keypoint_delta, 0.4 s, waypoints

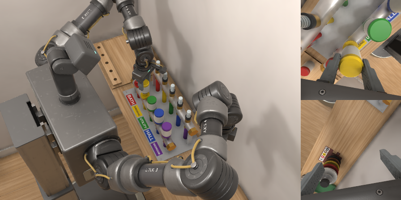R 207 1035 563, 0 100 0, 34 0 94, 110. L -38 1232 979, -1 100 0, -57 0 -82, 41. Base. Camera 1422, -1 81 59, 100 1 0

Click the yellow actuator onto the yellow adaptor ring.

R499500501 L500512501506500507494500490 B500500500
